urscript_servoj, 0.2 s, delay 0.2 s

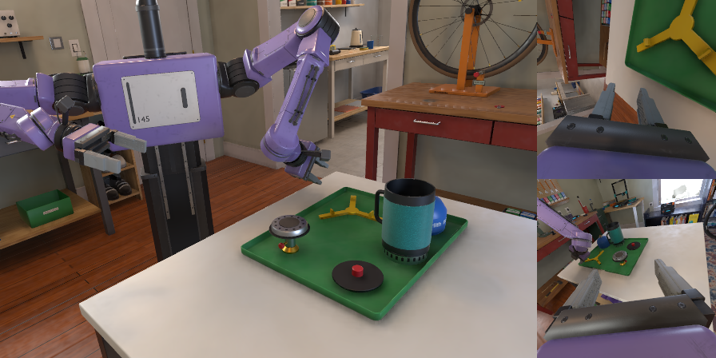R joints 127 78 44 138 126 7 -37, 420 -88 254, 45 85 -28, 87 -49 -9, 94. L joints 131 40 18 120 64 112 50, 306 395 96, -41 66 -63, 32 -54 -78, 40. Torso joints 730. Camera 1281 4 506, -90 22 -37, 26 96 -6
servoj([2.2237, 1.3563, 0.7675, 2.4152, 2.2053, 0.1299, -0.6381]) # right
rq_move(0) # right
servoj([2.2839, 0.6908, 0.3196, 2.1027, 1.1179, 1.9574, 0.8707]) # left
rq_move(146) # left
set_torso([0.730])

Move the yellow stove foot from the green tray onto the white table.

servoj([2.2283, 1.3592, 0.7647, 2.4174, 2.2031, 0.1325, -0.6370]) # right
servoj([2.4554, 1.0319, 0.2786, 2.0994, 0.9698, 1.6361, 0.9021]) # left
